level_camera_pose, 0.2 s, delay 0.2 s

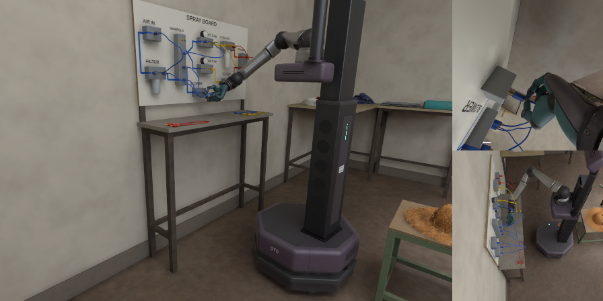R -115 76 1567, -78 -16 -60, -8 98 -15, 0, tips 17 35 107, 20 52 108, 7 45 63, -10 43 56, -22 41 51. Base. Camera 996, 0 25 97, 100 -2 0
R471519642422484440492598485000t500500500i500500500m500500500r500500500l500500500 B500500500

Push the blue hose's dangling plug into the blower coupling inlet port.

R470519643422484440492598485000t501507497i500493496
